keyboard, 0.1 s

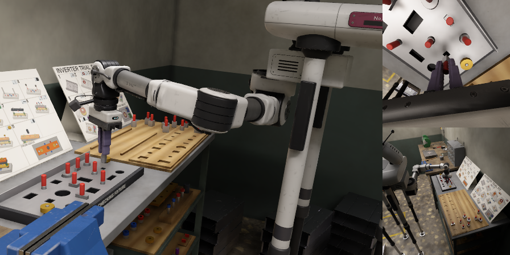R -220 350 1024, 1 100 0, -66 0 75, 11. Camera 1294, 2 25 97, 100 -9 0

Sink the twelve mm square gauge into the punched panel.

> f1 x11
